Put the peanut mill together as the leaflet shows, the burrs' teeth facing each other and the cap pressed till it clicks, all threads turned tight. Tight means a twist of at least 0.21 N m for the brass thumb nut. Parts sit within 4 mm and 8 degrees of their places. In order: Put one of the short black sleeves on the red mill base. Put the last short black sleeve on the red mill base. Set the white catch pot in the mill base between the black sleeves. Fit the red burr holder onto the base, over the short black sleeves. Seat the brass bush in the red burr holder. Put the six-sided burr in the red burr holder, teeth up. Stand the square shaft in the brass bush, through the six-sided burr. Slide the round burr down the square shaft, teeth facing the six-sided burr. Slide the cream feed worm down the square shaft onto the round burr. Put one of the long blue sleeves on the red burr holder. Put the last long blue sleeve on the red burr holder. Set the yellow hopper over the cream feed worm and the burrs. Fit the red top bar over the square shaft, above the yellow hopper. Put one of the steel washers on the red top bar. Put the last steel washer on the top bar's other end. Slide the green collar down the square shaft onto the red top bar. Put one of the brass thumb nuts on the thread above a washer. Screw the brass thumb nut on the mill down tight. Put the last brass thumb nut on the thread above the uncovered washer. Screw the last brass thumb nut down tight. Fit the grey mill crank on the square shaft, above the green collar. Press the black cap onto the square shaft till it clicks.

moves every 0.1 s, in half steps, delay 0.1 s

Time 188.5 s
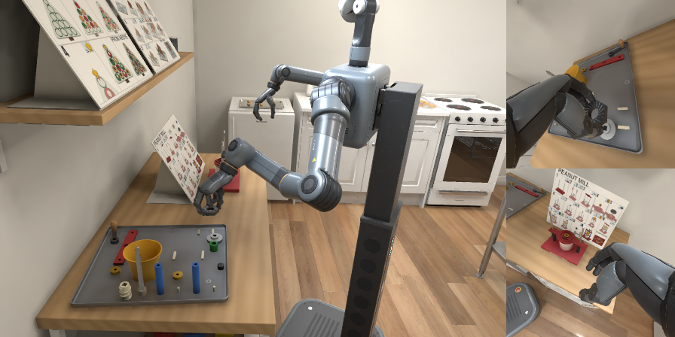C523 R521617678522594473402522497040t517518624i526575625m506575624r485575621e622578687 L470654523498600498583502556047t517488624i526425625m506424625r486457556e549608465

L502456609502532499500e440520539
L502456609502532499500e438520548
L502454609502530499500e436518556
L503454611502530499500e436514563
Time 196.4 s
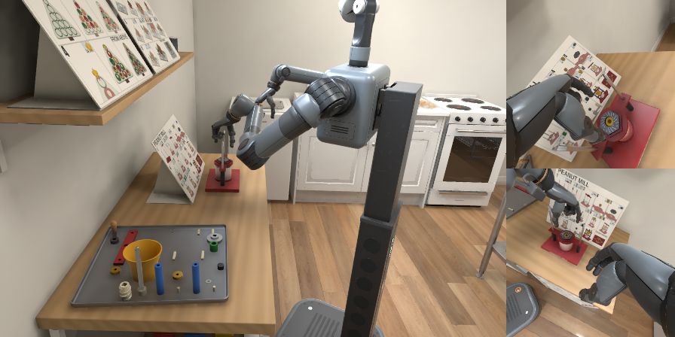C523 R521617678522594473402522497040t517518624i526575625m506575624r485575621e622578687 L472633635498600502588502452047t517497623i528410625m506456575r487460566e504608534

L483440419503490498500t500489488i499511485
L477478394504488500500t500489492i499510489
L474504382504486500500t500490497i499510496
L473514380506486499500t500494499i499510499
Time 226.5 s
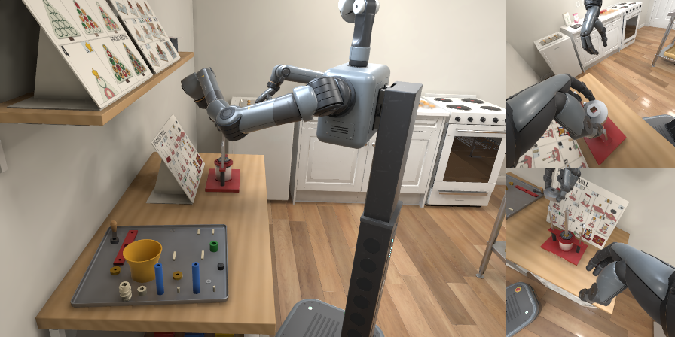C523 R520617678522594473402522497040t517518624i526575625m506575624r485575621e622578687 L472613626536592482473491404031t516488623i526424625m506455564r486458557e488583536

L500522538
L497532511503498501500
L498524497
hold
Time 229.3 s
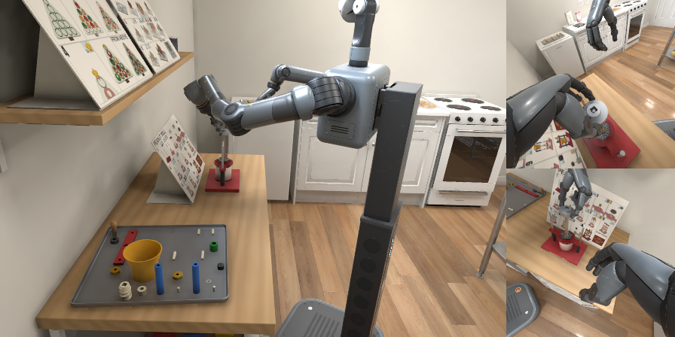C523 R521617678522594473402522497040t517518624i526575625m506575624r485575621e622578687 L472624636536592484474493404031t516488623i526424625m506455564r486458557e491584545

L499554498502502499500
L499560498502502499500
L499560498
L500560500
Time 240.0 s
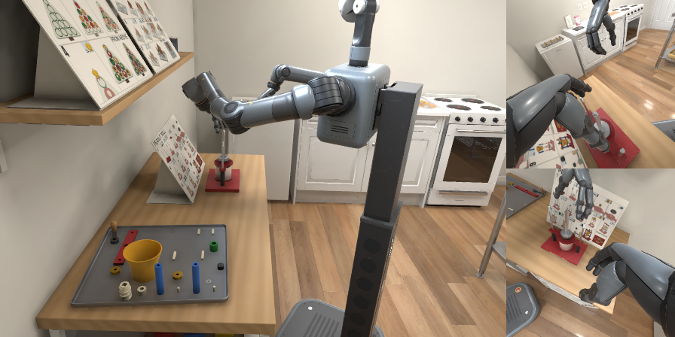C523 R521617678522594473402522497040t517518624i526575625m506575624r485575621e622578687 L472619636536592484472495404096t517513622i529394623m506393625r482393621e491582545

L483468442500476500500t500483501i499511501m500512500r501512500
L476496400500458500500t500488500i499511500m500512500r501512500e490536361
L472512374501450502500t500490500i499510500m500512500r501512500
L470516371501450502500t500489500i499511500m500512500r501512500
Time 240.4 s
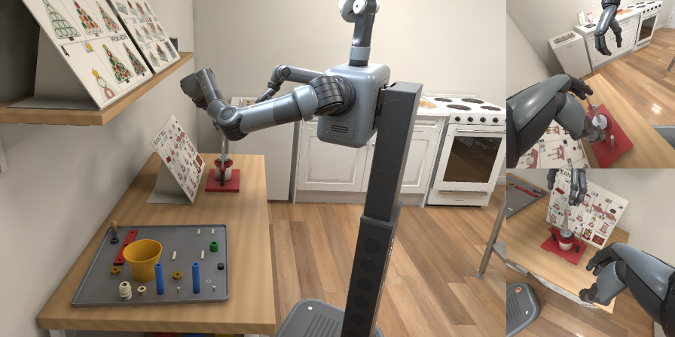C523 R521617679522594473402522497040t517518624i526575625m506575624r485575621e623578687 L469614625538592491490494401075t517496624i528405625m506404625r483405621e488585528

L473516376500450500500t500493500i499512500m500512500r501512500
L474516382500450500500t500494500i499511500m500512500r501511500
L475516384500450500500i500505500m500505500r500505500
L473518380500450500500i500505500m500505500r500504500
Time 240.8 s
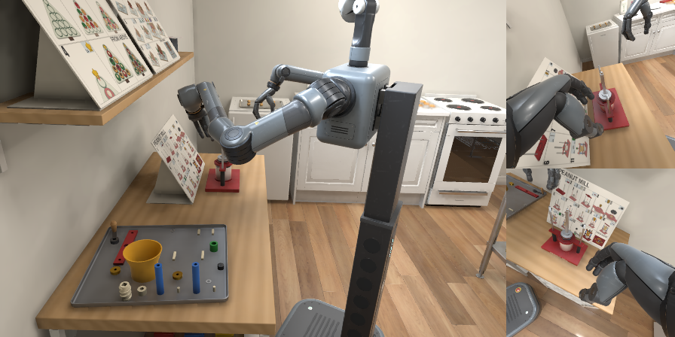C523 R520617678522594473402522497040t517518624i526575625m506575624r485575621e622578687 L462617597537593507529495404052t517487624i527419625m506419625r484419621e495590495

L472518379500450500500t500498500i500504500r500502500
L472518379500452500500t500501500i500501500m500501500
L473518380500450500500t500496500i500502500m500502500
L474518382500450500500t500498500i500501500m500501500
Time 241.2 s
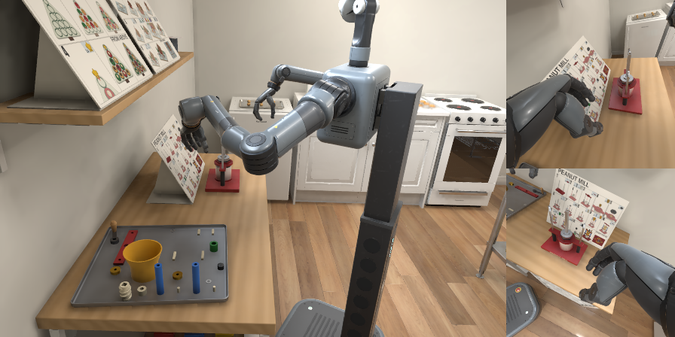C523 R520617678522594473402522497040t517518624i526575625m506575624r485575621e622578687 L454622568530593523567496426046t517485624i526423625m506423625r485423621e515583466

L474518382498450501500t500495499i500503499
L474518382498450501500t500499500i500501500
L473518380500450500500
L473520380498450501500i500499500
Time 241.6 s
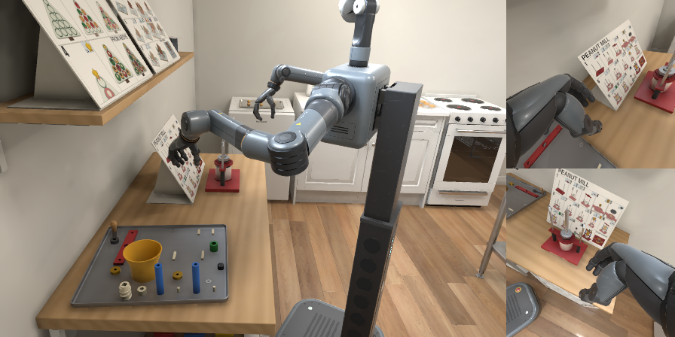C523 R521617678522594473402522497040t517518624i526575625m506575624r485575621e622578687 L449625545520593531588497453040t517481623i526425624m506424625r485423621e527579457

L473520380498450501500
L473520380498448501500
L472520379497448499500
L473522380497448499500
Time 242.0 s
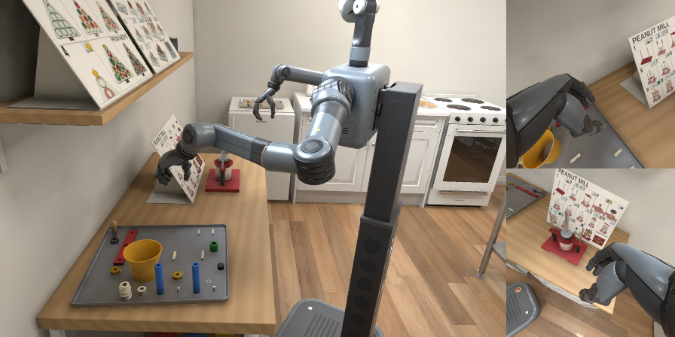C523 R521617678522594473402522497040t517518624i526575625m506575624r485575621e622578687 L443628519506593536599498489041t517482624i526425624m506424625r485423621e542583452

L473522380497448499500e532522502
L473522380497448499500e524520504
L473522380497448499500e514524508
L473522380498448501500e506526510
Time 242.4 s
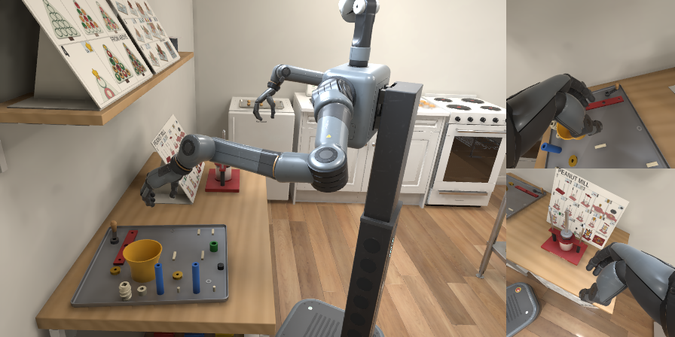C523 R521617678522594473402522497040t517518624i526575625m506575624r485575621e622578687 L436632493492593535596498528041t517482624i526424624m506424625r485423621e550587452

L473522380498448501500
L474522382497448499500
L473524383497448499500
L475532386497448499500e470520516
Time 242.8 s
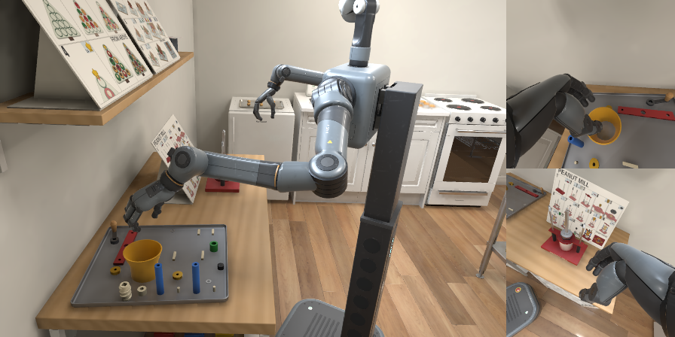C523 R521617678522594473402522497040t517518624i526575625m506575624r485575621e622578687 L430636466479594528578499562041t517482624i526424624m506424625r485423621e550592454

L479556400497454499500
L481580423498464501500
L490598457500480500500
L496600486
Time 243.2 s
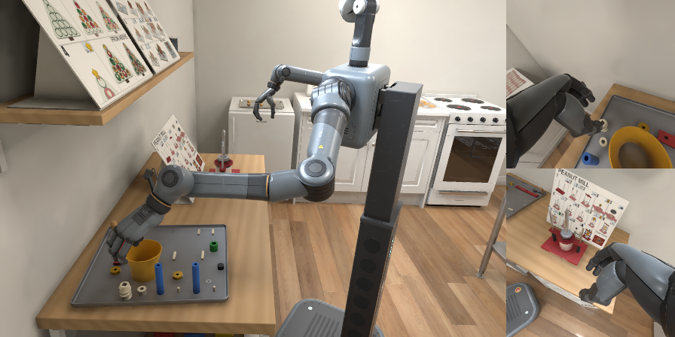C523 R521617678522594473402522497040t517518624i526575625m506575624r485575621e622578687 L425646444471594519554500584041t517482624i526424624m506424625r485423621e543597459

L500584500499498498500
L503560505
L503534505
hold
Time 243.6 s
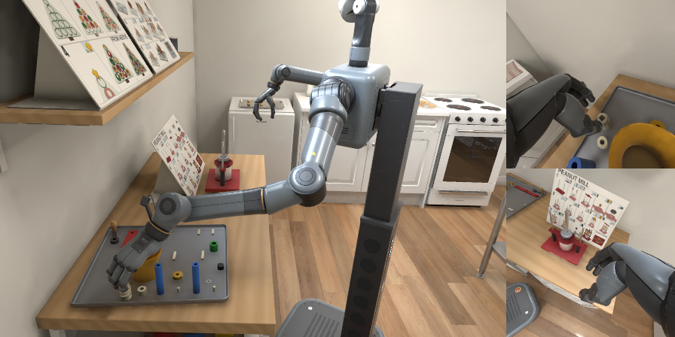C523 R520617678522594473402522497040t517518624i526575625m506575624r485575621e622578687 L424663442471594518551500586041t517482624i526424624m506424625r485423621e540604464

L501504502
hold
hold
hold
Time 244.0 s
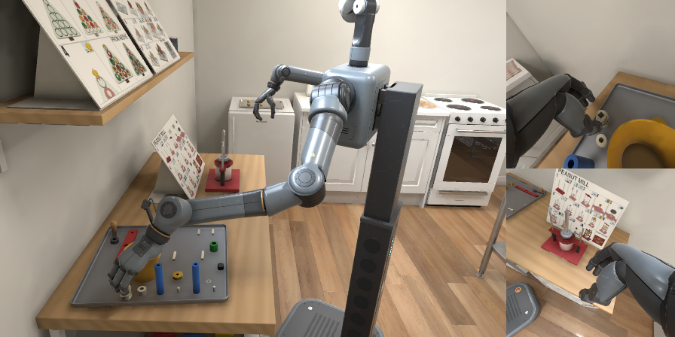C523 R521617678522594473402522497040t517518624i526575625m506575624r485575621e622578687 L424665443471594518551500586041t517482624i526424624m506424625r485423621e540605465

L495508503e494498501
L490518506e488502507
L488522507e485508514
L488526507500498500500e486510516
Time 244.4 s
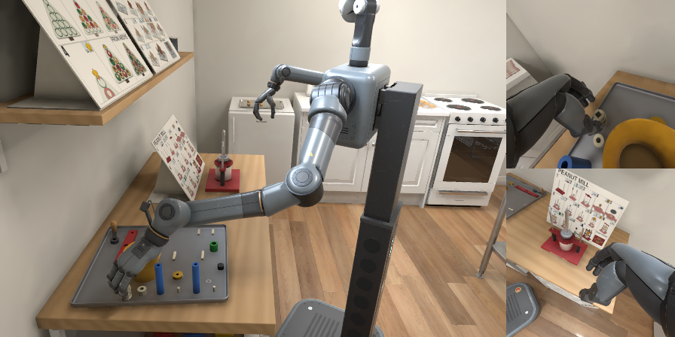C523 R521617678522594473402522497040t517518624i526575625m506575624r485575621e622578687 L423668444471594518551500586041t517482624i526424624m506424625r485423621e538605465

L491526505
L498526504
L498518501
L500512500
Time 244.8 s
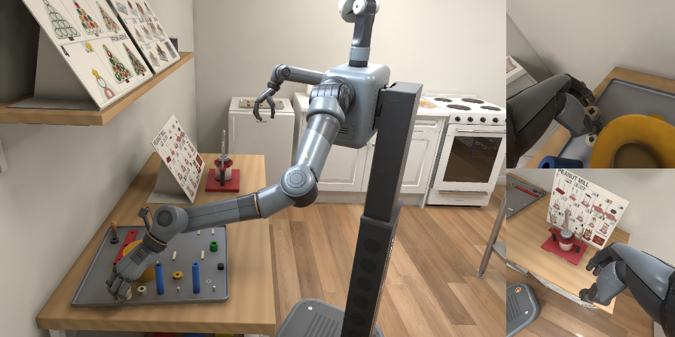C523 R520617678522594473402522497040t517518624i526575625m506575624r485575621e622578687 L421673445471594517551500586041t517482624i526424624m506424625r485423621e536607469

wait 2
L500500500
hold
Lt500497500i500502500m500503500r500503500
Lt500495500i500504500m500505500r500505500
Lt500494500m500505500
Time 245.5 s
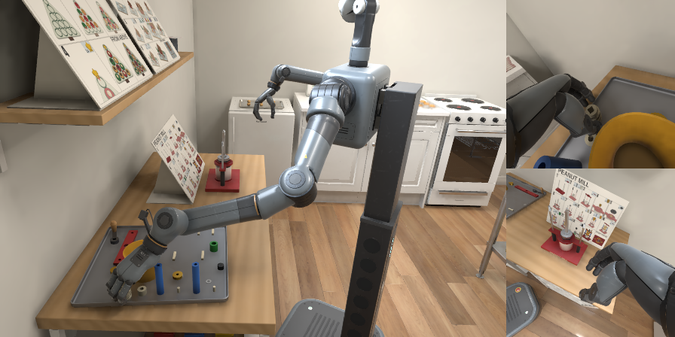C523 R521617678522594473402522497040t517518624i526575625m506575624r485575621e622578687 L421674445471594517551500586041t517482624i526425624m506425625r485424621e535608469

Lt500495500i500504500m500505500r500505500
Lt500495500i500504501m500505500r500505500
Lt500495500m500505500r500505500
Lt500495500i500505500m500505500r500505500
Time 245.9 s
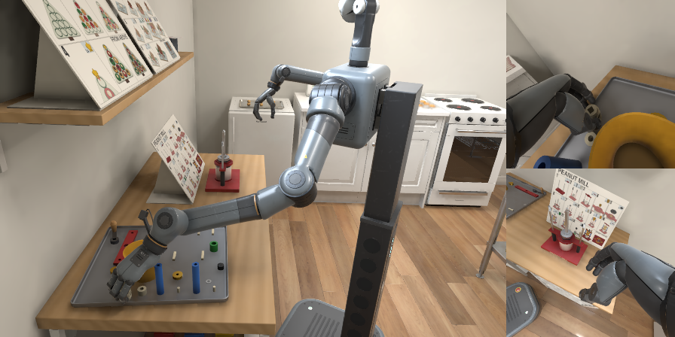C523 R521617678522594473402522497040t517518624i526575625m506575624r485575621e622578687 L421674445471594517551500586029t517476624i526429625m506431625r485430621e535608469

Lt500495500i499507500m500505500r500505500
Lt500501500i499507500m500500499r500505500
Lt500496499i500502499m500501499r500505500
Lt501490497i500503498m500502499
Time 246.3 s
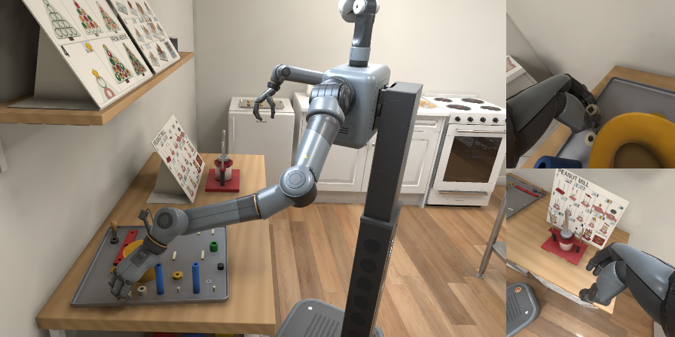C523 R521617678522594473402522497040t517518624i526575625m506575624r485575621e622578687 L421674445471594517551500586023t517474624i525434626m506435625r486436621e535608469

Lt501486496i500503498m500503499
Lt501490498
L500494500t501491498i500506499m500504499
L500484500
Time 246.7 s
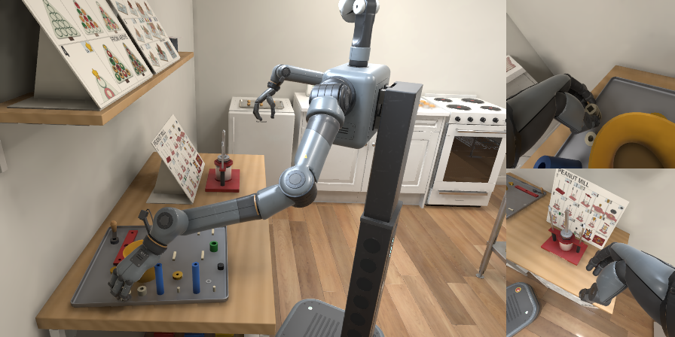C523 R521617678522594473402522497040t517518624i526575625m506575624r485575621e622578687 L421674445471594517551500586022t517471623i525433625m506434625r486440621e535608469

L502474499
L502468499501500502500
L502468499
L500472500
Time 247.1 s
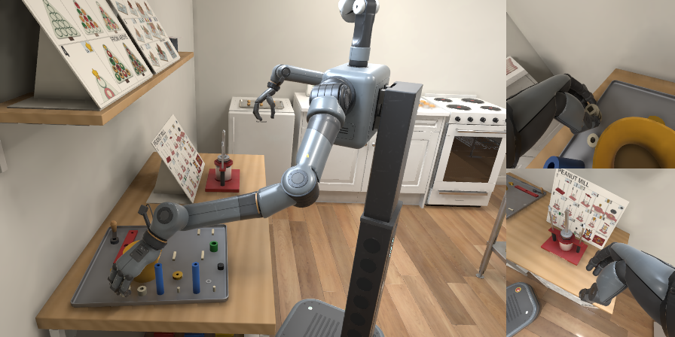C523 R520617678522594473402522497040t517518624i526575625m506575624r485575621e622578687 L421670445471594518550500586022t517472624i525433625m506434625r486440621e537606467

L500484500
L500494500
hold
hold
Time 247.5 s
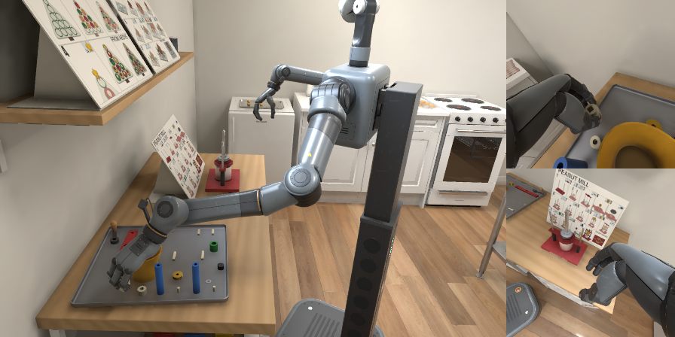C523 R520617678522594473402522497040t517518624i526575625m506575624r485575621e622578687 L421666444471594518550500586022t517472624i525433625m506434625r486440621e537605466

L501476502
L502450503498502501500
L508428521498506501500e518474472
L515418547500510500500e523470469
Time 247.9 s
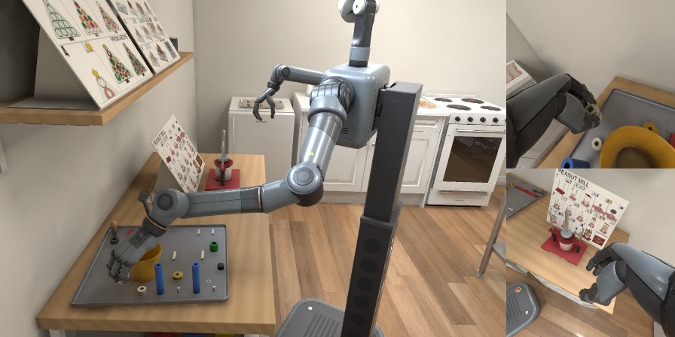C523 R520617678522594473402522497040t517518624i526575625m506575624r485575621e622578687 L422659445470594517551500586022t517472624i525433625m506434625r486440621e539604464

L522436578500516500500e529482478
L528460603499520498500t502489497i499507498m500505498e529494489
L530472613501522497500t502488497i499508498e525500494
L530474613502522499500t502487497e518500496
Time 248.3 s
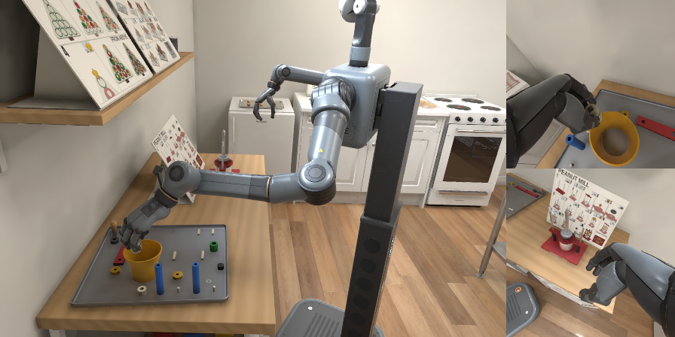C523 R521617678522594473402522497040t517518624i526575625m506575624r485575621e622578687 L427646464473594520561501579021t517472623i525433625m506434625r486440621e545600460

L530476613500524500500m500505498e514500496
L530474613500524500500e506500499
L531476612500524500500
L531476612500524500500e492500502
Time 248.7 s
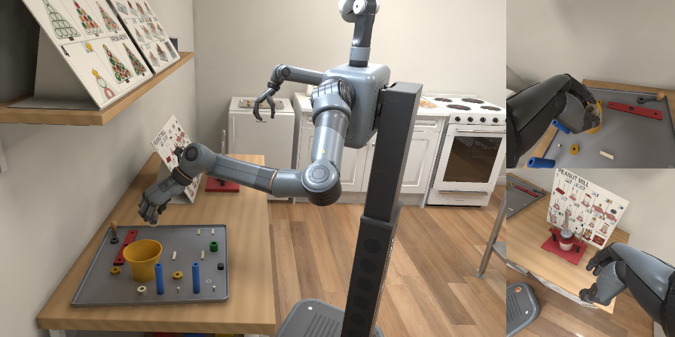C523 R521617678522594473402522497040t517518624i526575625m506575624r485575621e622578687 L434640488476594524574502567021t517472624i525433625m506435624r486440621e548600459

L530474613501522497500e483498503
L530472613501522497500e475500506
L529474612500524500500e472502508
L529474612500524500500e467504511
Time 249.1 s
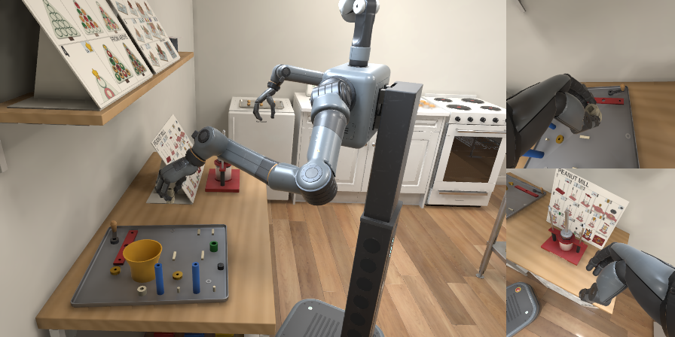C523 R521617678522594473402522497040t517518624i526575625m506575624r485575621e622578687 L441634513481594527584501553021t517472624i525433625m506435624r486440621e545600460

L530472613502522499500e458504516
L530474610502522499500e454504521
L530474610500524500500e450508529
L529474612500524500500e444510535
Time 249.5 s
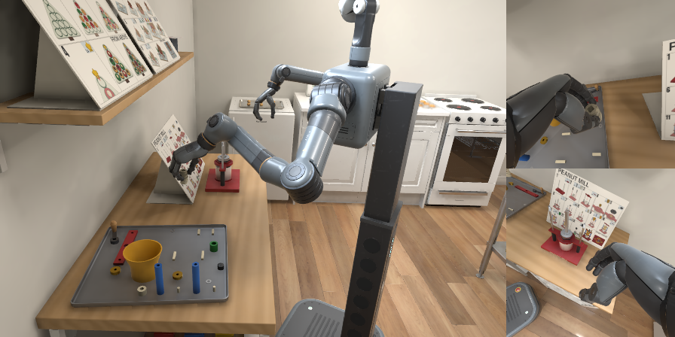C523 R521617678522594473402522497040t517518624i526575625m506575624r485575621e622578687 L448628538486594530592502538021t517472624i525433625m506435624r486440621e536601463

L529474612500522500500e439510542
L530472610500522500500e439510549
L531472612500522500500e440512558
L529472612502522499500e439512565
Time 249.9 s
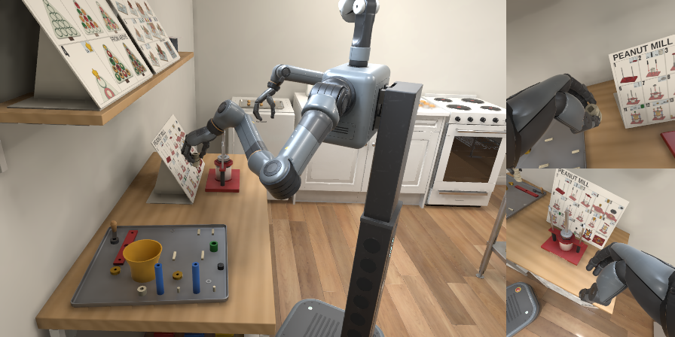C523 R520617678522594473402522497040t517518624i526575625m506575624r485575621e622578687 L454622563491594531598502522021t517472624i525433625m506435624r486440621e523603473

L529472612502524499500
L529474612500524500500
L529474612500522500500
L530472610500522500500
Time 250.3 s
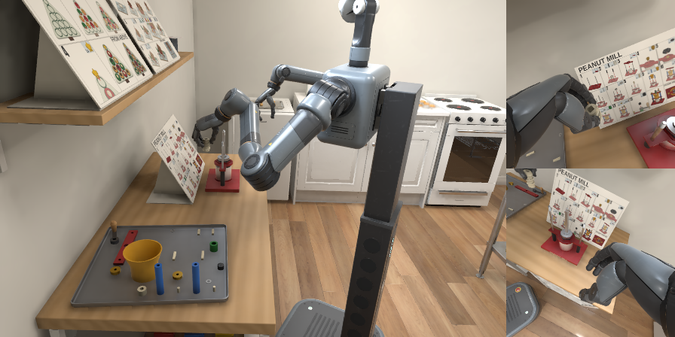C523 R520617678522594473402522497040t517518624i526575625m506575624r485575621e622578687 L461617588496595532600502504021t517472624i525433625m506435624r486440621e510606489

L530472610502522499500e457492587
L530472610502522499500
L529472612500524500500
L529474609500522500500
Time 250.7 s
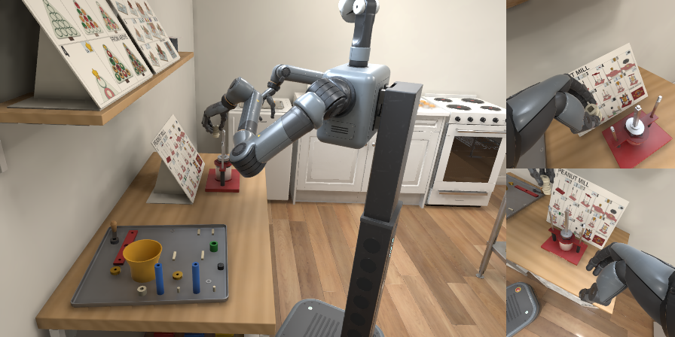C523 R521617678522594473402522497040t517518624i526575625m506575624r485575621e622578687 L468611613502595532599502487021t517472624i525433625m506435624r486440621e500605509

L527478601500520500500
L523484587502518499500
L513506551502510499500e497490533
L506526517503504501500
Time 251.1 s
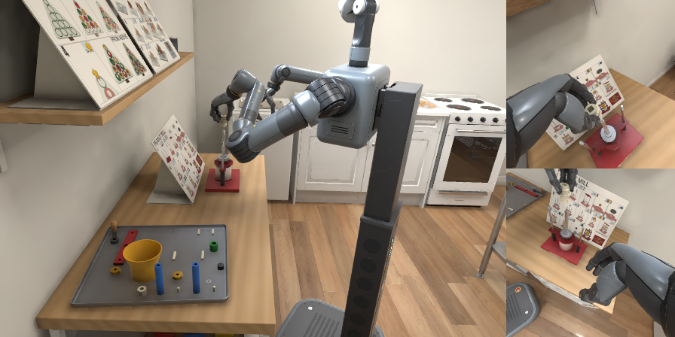C523 R521617679522594473402522497040t517518624i526575625m506575624r485575621e622578687 L474607634507595531596502473021t517472624i525433625m506435624r486440621e497601528

L499522498
Lt501490497i500507498
L499500498t501492498i500506498
hold
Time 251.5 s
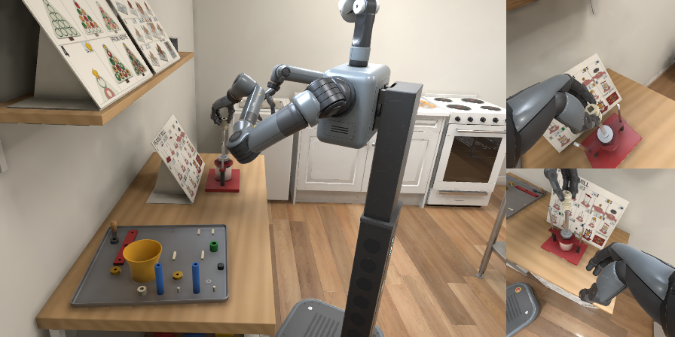C523 R520617678522594473402522497040t517518624i526575625m506575624r485575621e622578687 L474610634507595531596502472021t517472624i525434625m506435624r486440621e497601528

Lt501491498m500504499
L500500500i500505499
L497502499497500499500
L494504499494500499500
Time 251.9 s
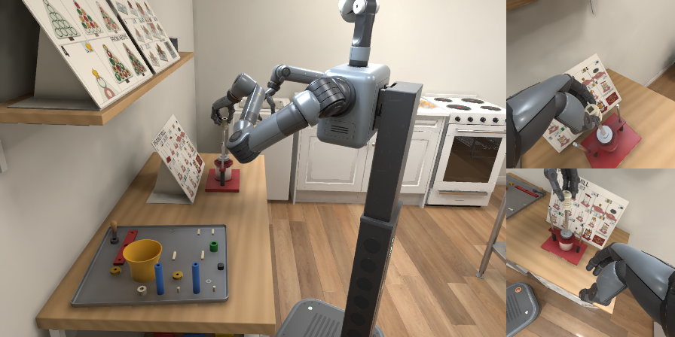C523 R521617678522594473402522497040t517518624i526575625m506575624r485575621e622578687 L474610635507595531596502472022t517472624i525434625m506435624r486440621e497601528

L494506499494500499500
L496506500
L498506501
L500508500
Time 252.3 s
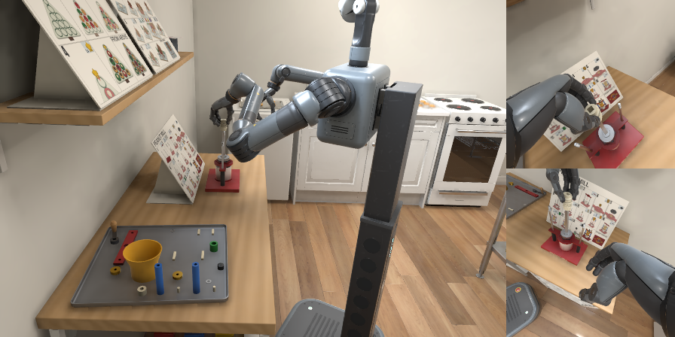C523 R520617678522594473402522497040t517518624i526575625m506575624r485575621e622578687 L473612635508596528596501472022t517472624i525434625m506435624r486440621e497601529

L501510497
L501508497
L500506500
L500504500
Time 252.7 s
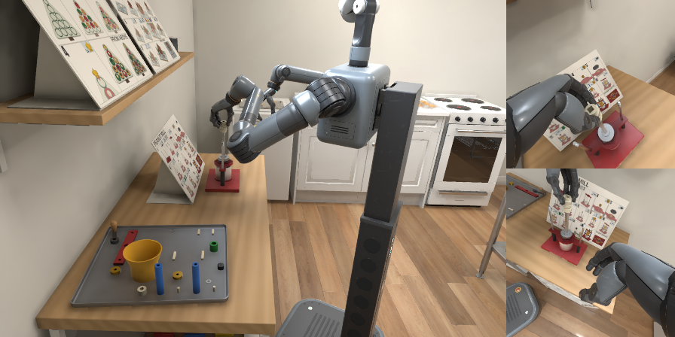C523 R521617678522594473402522497040t517518624i526575625m506575624r485575621e622578687 L473614635508596528596501472022t517472624i525434625m506435624r486440621e497601529

L500504500
L500506500
L500506500
hold
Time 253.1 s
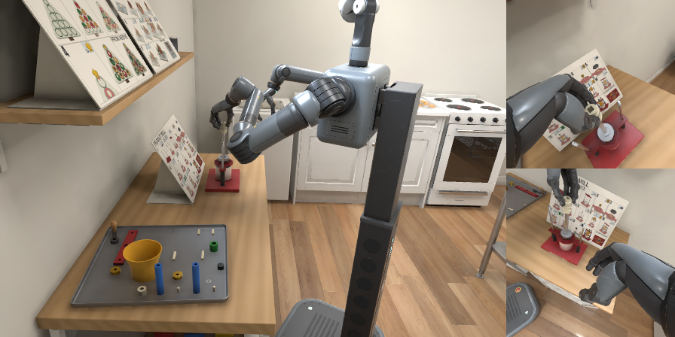C523 R521617678522594473402522497040t517518624i526575625m506575624r485575621e622578687 L473615635508596528596501472022t517472624i525434625m506435624r486440621e498602528

hold
L502514499
L502532499
L501550497
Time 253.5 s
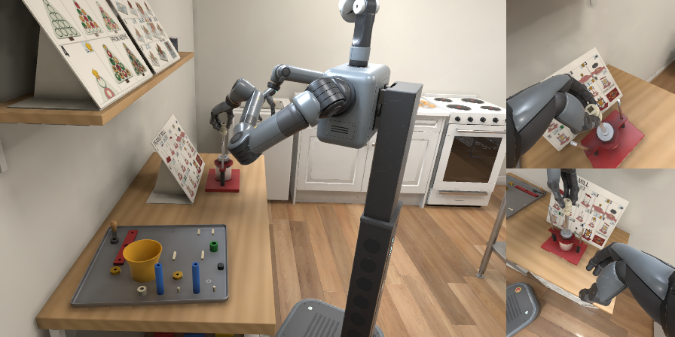C523 R521617678522594473402522497040t517518624i526575625m506575624r485575621e622578687 L473617635508596528596500472022t517472624i525434625m506435624r486440621e498602528

L501560497
L499566498e510516487
L500566500e512514488
L500558500e512514493
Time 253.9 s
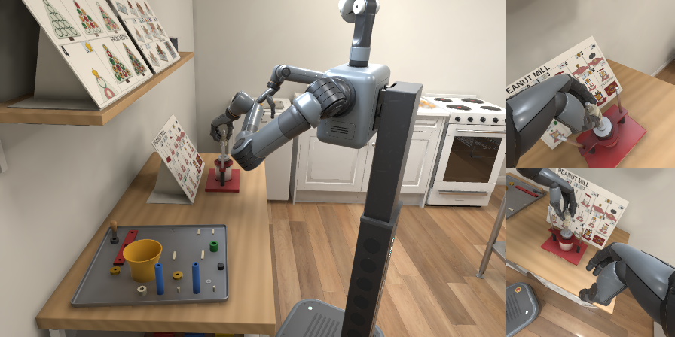C523 R521617678522594473402522497040t517518624i526575625m506575624r485575621e622578687 L473631634508596528596500472022t517472624i525434625m506435624r486440621e501606525

L502550499
L501536497
L502520499
L500510500
